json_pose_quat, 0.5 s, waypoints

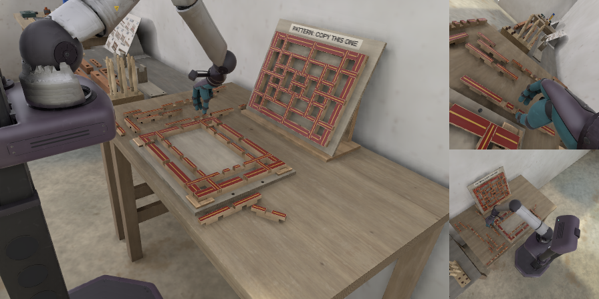R 558 238 870, -1 4 -100, 2 100 4, 22, tips 15 28 125, 24 65 126, 7 66 125, -10 40 66, -21 39 60. Base. Camera -53 -769 1377, 50 70 -50, 82 -57 3
{"arm": {"position": [0.558, 0.238, 0.870], "rotation": [0.003, -0.011, -1.000, -0.019], "gripper": 0.022, "thumb": [0.015, 0.028, 0.125], "index": [0.024, 0.065, 0.126], "middle": [0.007, 0.066, 0.125], "ring": [-0.010, 0.040, 0.066], "little": [-0.021, 0.039, 0.060]}, "base": [0.000, 0.000, 0.000]}

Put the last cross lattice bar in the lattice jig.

{"arm": {"position": [0.556, 0.239, 0.831], "rotation": [-0.002, -0.011, -1.000, -0.019], "gripper": 0.023, "thumb": [0.015, 0.027, 0.125]}}
